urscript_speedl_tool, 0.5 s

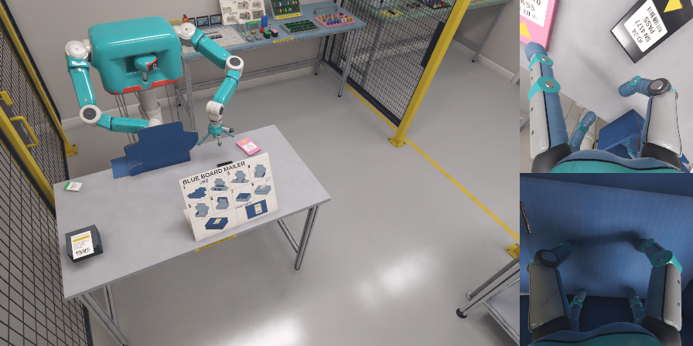R -470 1320 1301, 1 100 0, 96 0 -28, 99, tips 0 -57 123, 56 0 123, 0 56 123, -56 0 123. L -167 1214 1338, 0 100 1, 41 1 -91, 47, tips 0 30 112, 92 0 112, 0 -30 112, -96 0 108. Base. Camera 2185, 4 74 68, 100 -5 0

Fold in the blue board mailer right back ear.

speedl(in_tool([0.000, 0.000, 0.000, 0.00, 0.00, 0.00]), a=5) # right
rq_move(54) # right
set_thumb([0.000, 0.000, 0.000]) # right
set_index([0.000, 0.000, -0.002]) # right
set_middle([0.000, 0.000, 0.000]) # right
set_ring([0.000, 0.000, 0.000]) # right
speedl(in_tool([-0.081, -0.127, 0.000, 0.00, -0.01, -0.29]), a=5) # left
rq_move(160) # left
set_thumb([0.000, 0.000, 0.000]) # left
set_index([0.000, 0.000, 0.000]) # left
set_middle([0.000, 0.000, 0.000]) # left
set_ring([0.000, 0.000, 0.000]) # left
set_base([0.000, 0.000, 0.000])
